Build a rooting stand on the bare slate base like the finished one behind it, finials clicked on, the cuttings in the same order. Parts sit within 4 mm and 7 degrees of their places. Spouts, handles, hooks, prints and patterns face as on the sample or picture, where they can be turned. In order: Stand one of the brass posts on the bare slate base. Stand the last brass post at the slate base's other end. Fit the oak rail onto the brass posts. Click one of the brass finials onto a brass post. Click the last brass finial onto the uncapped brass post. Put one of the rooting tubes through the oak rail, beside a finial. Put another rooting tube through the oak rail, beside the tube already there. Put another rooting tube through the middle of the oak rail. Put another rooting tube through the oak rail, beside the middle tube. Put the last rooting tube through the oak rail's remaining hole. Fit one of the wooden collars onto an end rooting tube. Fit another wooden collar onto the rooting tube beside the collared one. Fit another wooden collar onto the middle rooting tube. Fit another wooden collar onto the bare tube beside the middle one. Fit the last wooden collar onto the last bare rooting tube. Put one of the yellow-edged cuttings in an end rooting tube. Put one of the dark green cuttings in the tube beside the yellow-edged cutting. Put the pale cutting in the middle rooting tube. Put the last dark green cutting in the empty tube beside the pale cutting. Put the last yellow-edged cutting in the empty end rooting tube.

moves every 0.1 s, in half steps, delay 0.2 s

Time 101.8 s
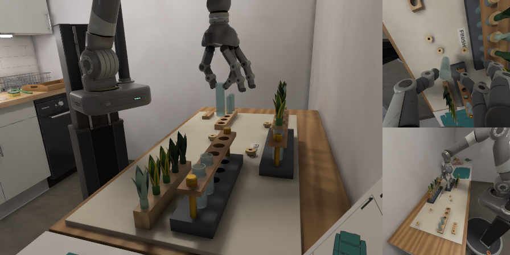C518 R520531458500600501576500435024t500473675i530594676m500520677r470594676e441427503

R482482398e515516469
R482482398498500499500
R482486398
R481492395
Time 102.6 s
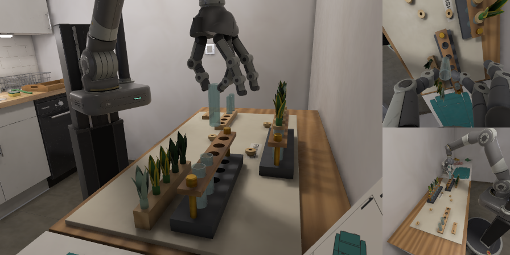C518 R512526412500600500576500435024t500473675i530594676m500520677r470594676e448438483

R495532472
R499526489
R500520500
R499512502
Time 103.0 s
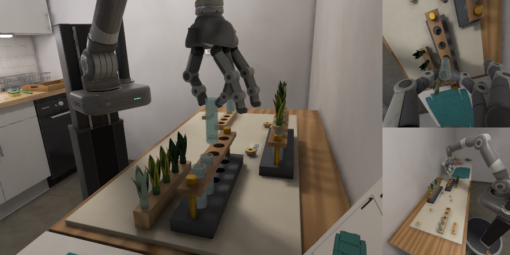C518 R510533401500600500576500435024t500473675i530594676m500520677r470594676e450443477

hold
hold
hold
R500500500
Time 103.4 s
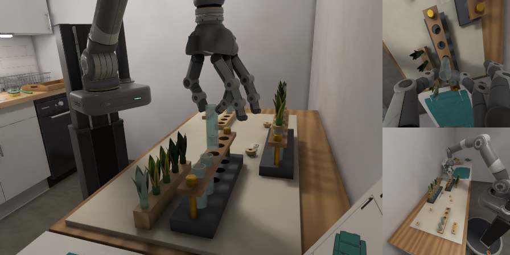C518 R510535402500600500576500435024t500473675i530594676m500520677r470594676e450443477

R501502498
R501504498
R501508498
R500514500
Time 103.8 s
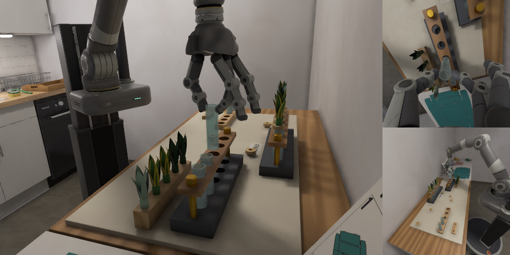C518 R510535401500600500576500435024t500473675i530594676m500520677r470594676e450443477

R500518500
R500516500t500511496m500484495
R500518500
R498524499
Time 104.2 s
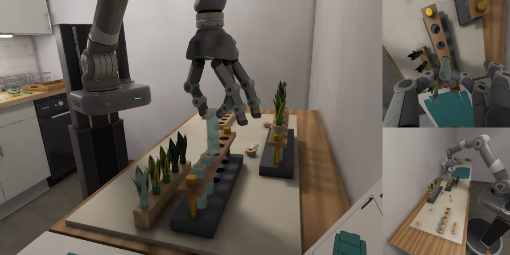C518 R510538401500600500576500435024t500473675i530594676m500520677r470594676e451444476

R498534499
R500542500
R499546502
R499546502
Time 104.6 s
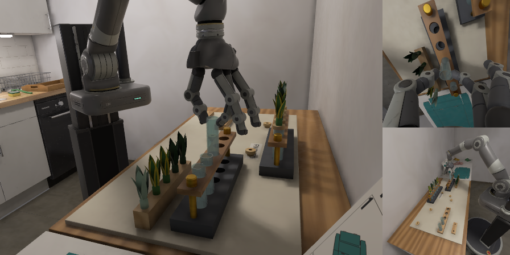C518 R510545401500600500576500435024t500473675i530594676m500521678r470594676e452446475

R500540500
R500530500
R500522500
R500518500
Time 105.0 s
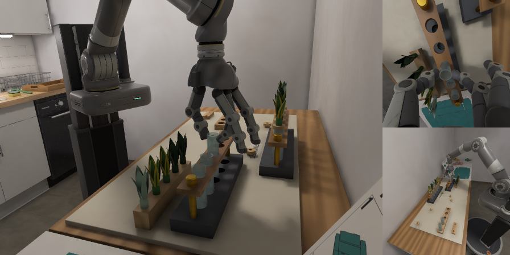C518 R510555401500600500576500435024t500473675i530594676m500521678r470594676e453448473

R500518500
R500518500
R498514499
R498510501
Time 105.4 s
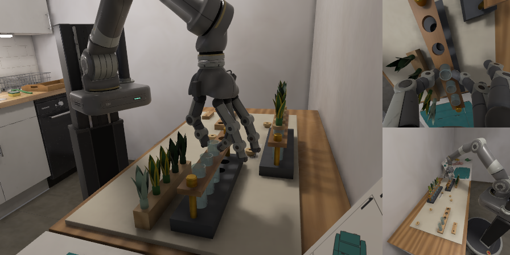C518 R510559401500600500576500435024t500473675i530594676m500521678r470594676e454449472

R499508502
R500504500502500501500
hold
hold
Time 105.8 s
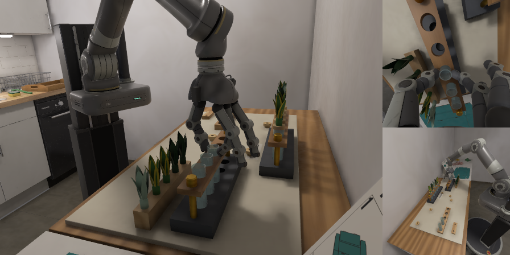C518 R510561401500600500576500435024t500473675i530594676m500521678r470594676e454450471

hold
R499502502t500505498m500491497
Rt500499500m500499500
R499500502t500499500m500501500
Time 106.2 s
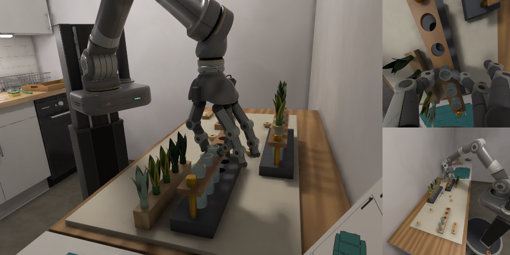C518 R510561401500600500576500435025t500473675i530594676m500521678r470594676e454450471

R500496500t500498500m500503500
R502484501t500497500m500504500
R501470502t500492500i500509496m500511500r500509496
R502462515t500487501i500519490m500515500r500519490
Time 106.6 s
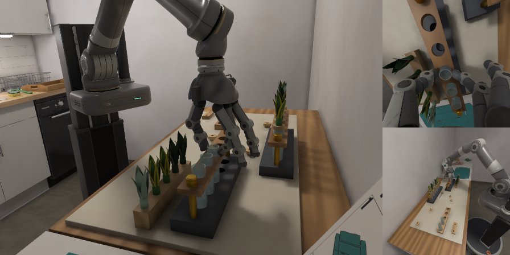C518 R510560401500600501576500435030t500470675i530594676m500524678r470594676e454450472

R505466535t500490501r500520489
R512478563t500494501i500516489r500516489
R518490586t500498500i500513490r500512491
R519496598i500511492r500509492
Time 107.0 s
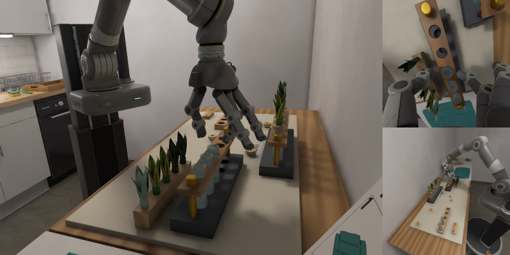C518 R511553409500600500576500435055t500460676i530613666m500538678r470614666e452444478

R519496605r500507494
R519496607i500503497
R521496605i500501499r500505496
R521498605
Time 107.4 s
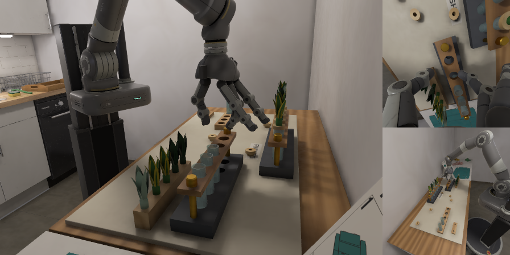C518 R516552432500600500576500435056t500459676i530624658m500539678r470621660e450436490

R519498605r500503497
R519496605
R519496607
R519498605
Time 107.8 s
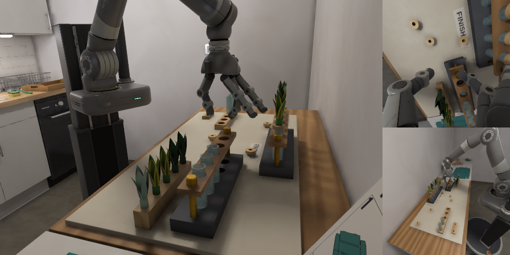C518 R520551453500600500576500435056t500459676i530625657m500539678r470625657e449432498

R522498603500500500500
R521498605
R519496607
R519496605
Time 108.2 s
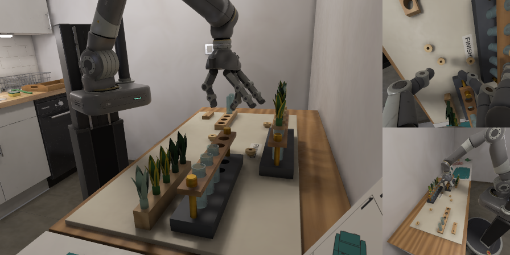C518 R525551480500600500576500435056t500459676i530625657m500539678r470625657e447429509

R519498605
R519498605
R519496605
R521496605
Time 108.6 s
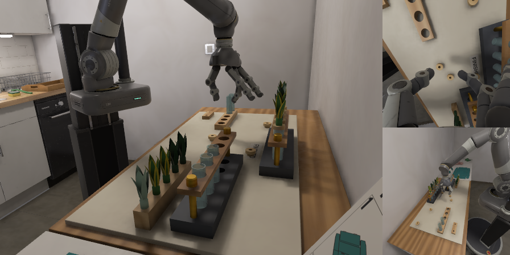C518 R530550503500600500576500435056t500459676i530625657m500539678r470625657e448428516

R519498605
R519498605
R519496605
R519498605
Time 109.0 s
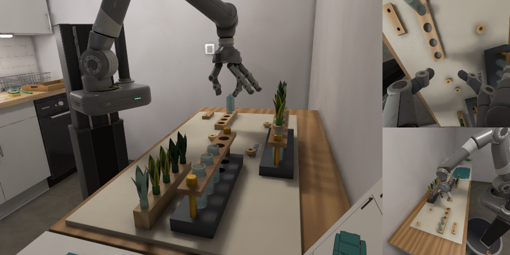C518 R535550527500600500576500435056t500459676i530625657m500539678r470625657e451429522

R521498605
R519498605
R518498600
R516502587
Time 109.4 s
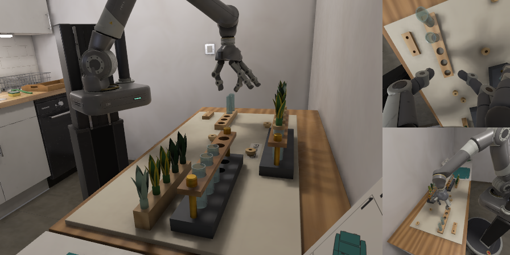C518 R540549551500600500576500435056t500459676i530625657m500539678r470625657e456432530

R512508570
R507516541
R505520518
R501516504
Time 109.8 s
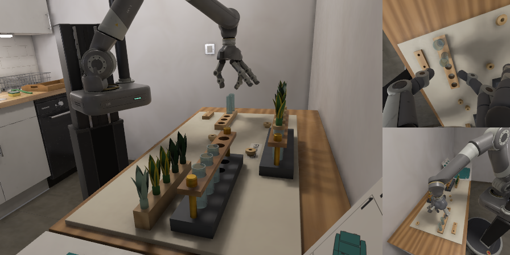C518 R543551566500600500576500435056t500459676i530625657m500539678r470625657e461436535

R500510500
hold
hold
hold
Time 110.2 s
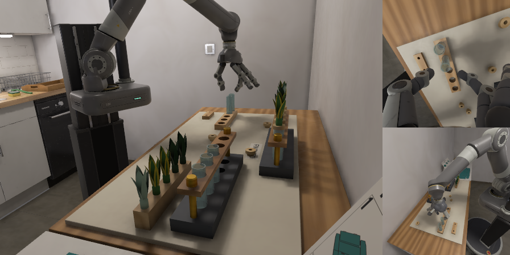C518 R543554567500600500576500435056t500459676i530625657m500539678r470625657e462437536

hold
R498510499t500505500m500495500
R498522499
R498530499t500505500m500495500
R498532499t500505500m500494500
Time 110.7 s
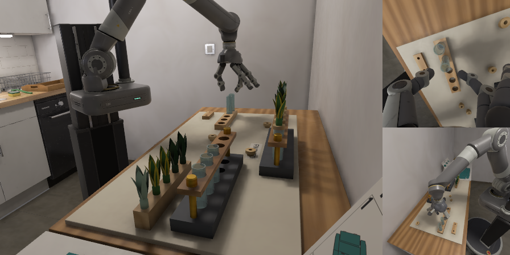C518 R543555567500600500576500435053t500461676i530625657m500537678r470625657e463437536

R498528499t500505500m500494500
R498524499t500505500m500494500
R498516499t500505500m500494500
R500508500t500505500m500494500
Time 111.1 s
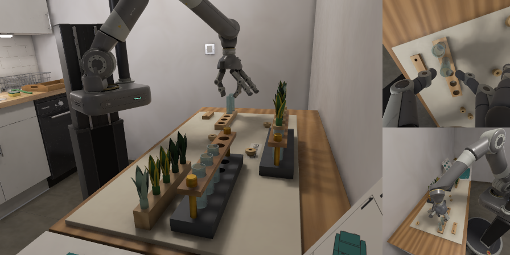C518 R542562567500600500576500435040t500466676i530625657m500530678r470625657e466439536

R500502500t500505500m500494500
Rt500505500m500494500
Rt500505500m500494500
Rt500502499m500496498
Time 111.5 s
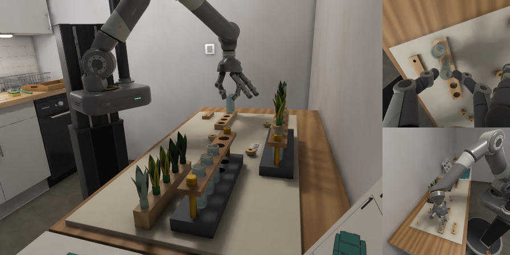C518 R542564567500600500576500435029t500472676i530625657m500523678r470625657e466439537

Rt500506498i500495504m500489496r500495504
Rt500510496i500493506m500483493r500493506
R500498500t500512496i500493506m500483493r500493506
R500486500t500512496i500492506m500482493r500492506
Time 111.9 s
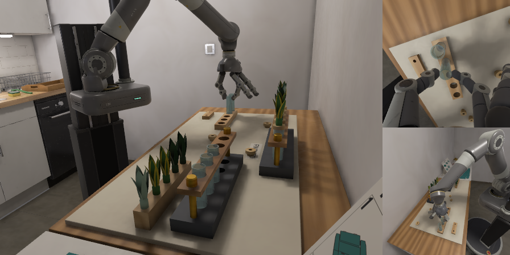C518 R542564567500600500576500435026t500473676i530622659m500522678r470622659e466439537

R500470500i500492506r500492506
R499452498i500492506r500492506
R498442493i500492505m500483494r500492505
R495434472i500492505r500492505
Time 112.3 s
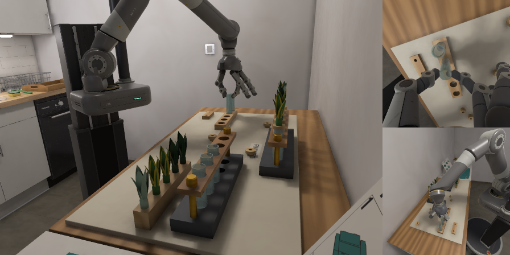C518 R542560567500600500576500435024t500473676i530614665m500521678r470614665e465438536

R491432448i500492505r500492505
R486444422i500492505r500492505
R482464406
R482478400
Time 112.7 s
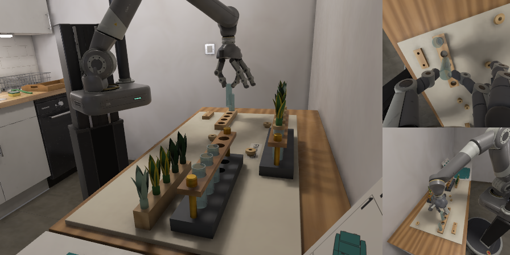C518 R541545559501600500576500435024t500474676i530604672m500521678r470604672e455431531

R482486398
R483488396
R483488396
R482488398
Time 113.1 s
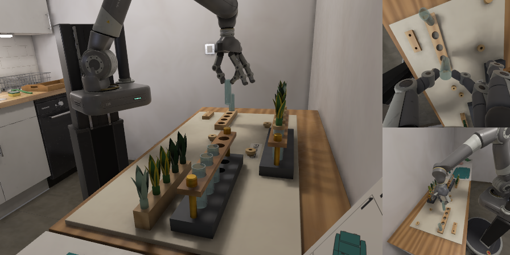C518 R537540536500600501576500435024t500474676i530599675m500521678r470599675e447427524

R482486398
R481488395
R483488396
R482488398
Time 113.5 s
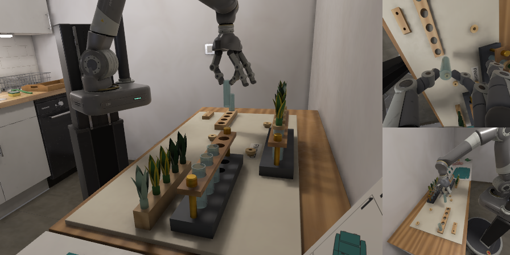C518 R532537513500600501576500435024t500474676i530599675m500521678r470599675e443426519

R482488398
R482488398
R483488396
R482486398
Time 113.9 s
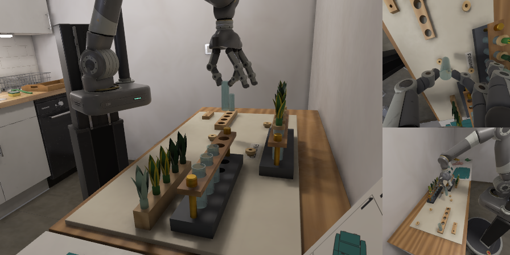C518 R528535490500600501576500435024t500474676i530599675m500521678r470599675e441426513

R482486398
R483488396
R483490396
R482488398
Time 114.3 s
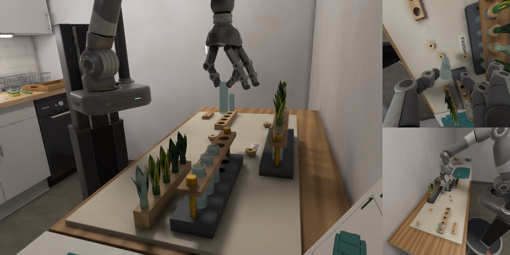C518 R524532469500600501576500435024t500474676i530599675m500521678r470599675e441426509

R480486397e514514471
R480486397
R482490398
R484494398
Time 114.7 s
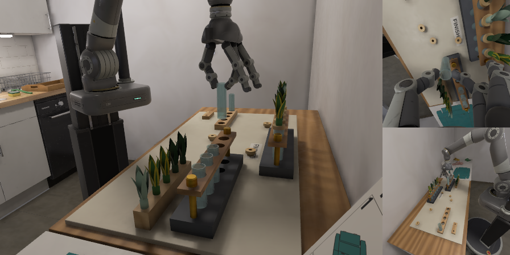C518 R519529443500600501576500435024t500474676i530599675m500521678r470599675e445430499

R483500402
R485512419
R490522439
R494526467
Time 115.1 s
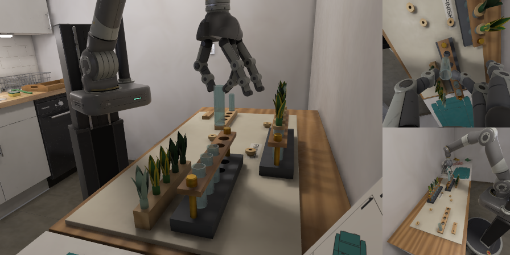C518 R515528421500600501576501435024t500474676i530599675m500521678r470599675e449436488

R499526489
R501518498
R500510500
R500504500
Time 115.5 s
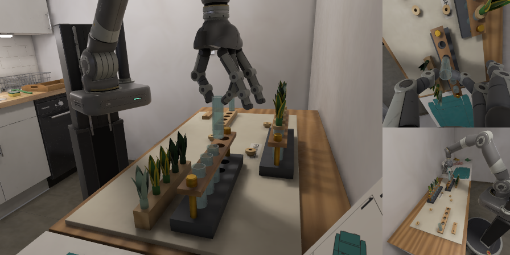C518 R514534414500600500576500435024t500474676i530599675m500521678r470599675e451439485

R499502502
hold
hold
R500502500501500498500
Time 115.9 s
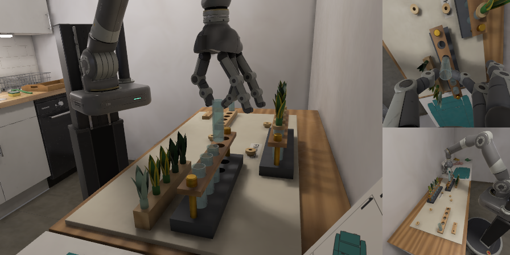C518 R514535414500600500576500435024t500474676i530599675m500521678r470599675e451439485

R499506502
R499510502
R499516502
R500518500
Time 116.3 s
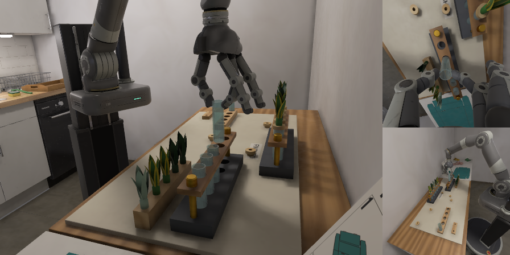C518 R514536415501600500576500435024t500474676i530599675m500521678r470599675e451439485

R500516500
R500520500
R500528500
R500538500
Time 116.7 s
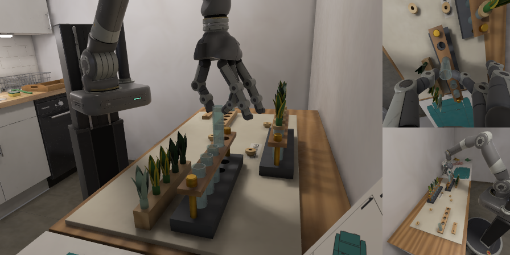C518 R514540415501600500576500435024t500474676i530599675m500521678r470599675e451440484

R500544500
R498546499
R500544500
R500534500499500498500
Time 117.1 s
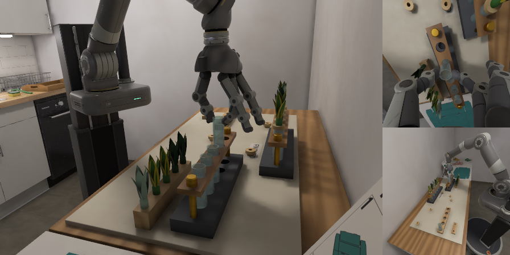C518 R514549415501600501576500435024t500474676i530599675m500521678r470599675e453442482

R498526499
R498520499
R500518500
R500516500
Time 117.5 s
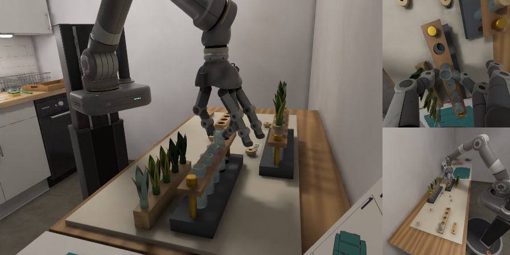C518 R514556415501600500576499435024t500474676i530599675m500521678r470599675e454443481

R500516500
R500514500
R500510500
hold
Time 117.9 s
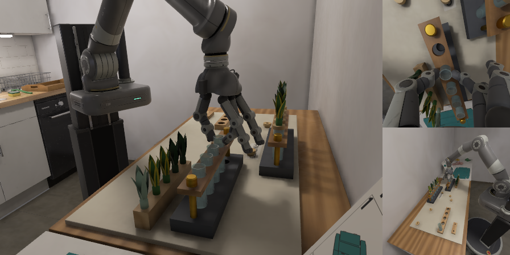C518 R514560415502600500576499435024t500474676i530599675m500521678r470599675e455445480

hold
Rt500506498m500491497
Rt500499500m500499500
R500500500t500498500m500501500
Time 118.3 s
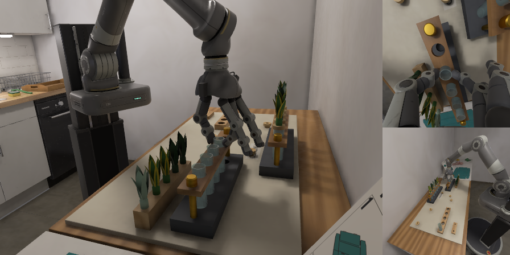C518 R514561415502600500576499435024t500474675i530599675m500521678r470599675e455445480

R500496500t500497500m500502500
R500484500t500496500m500504500
R499468502t500492500i500507496m500510500r500507496
R499444504t500488500i500514491m500515500r500515491
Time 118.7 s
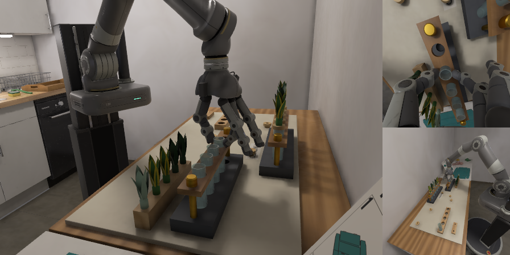C518 R514560415502600500576499435029t500471676i530599675m500524678r470599675e455444480

R501426511502500501500t500491500i500515491m500512500r500519487
R506416531t500494500i500514490r500517488
R511418553502500499500i500513490r500510492
R513432574i500510492r500507494
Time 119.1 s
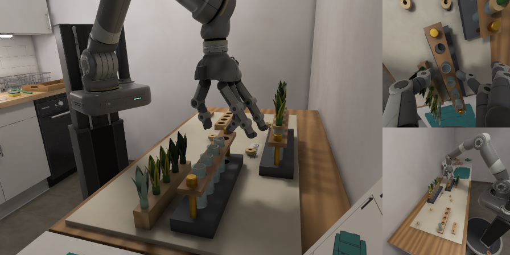C518 R515547417502600500576499435053t500461676i530613667m500537678r470614666e451439485

R515452589i500507494r500504496
R519472598502500501500
R520486603504500499500
R520496603i500502498r500501499
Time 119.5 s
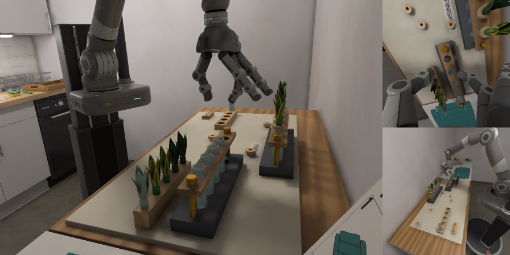C518 R518533434503600501576498435055t500460676i530624658m500538678r470623658e445431497

R518504600i500503497
R520508603502500499500
R519508605
R520510603502500499500
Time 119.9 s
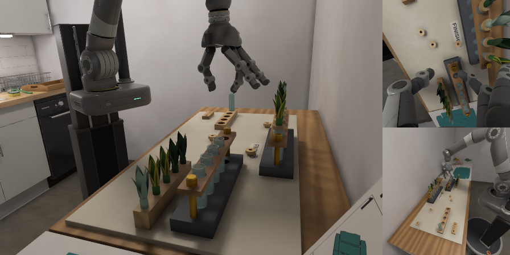C518 R523533457504600503576499435055t500460676i530622659m500538678r470624657e442427506

R520510603504500499500
R520510603
R520510603502498499500
R520510603i500504496
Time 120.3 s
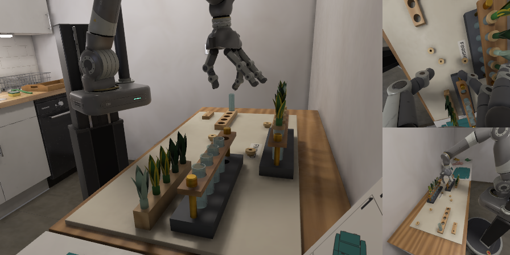C518 R527535481504600505576500435055t500460676i530622659m500538678r470624657e440426512

R518510602502500499500
R520508603
R520510603502500499500
R518510602503500497500
